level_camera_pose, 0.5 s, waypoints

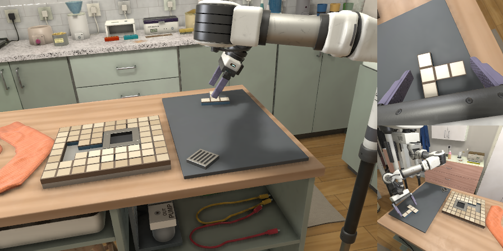R 66 374 1005, -52 86 0, 0 0 100, 108. Base. Camera 426, -2 45 89, 100 5 0
R516593501448586500500500600108 B500500500

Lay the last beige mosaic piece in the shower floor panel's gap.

R516598501448585500500500600108
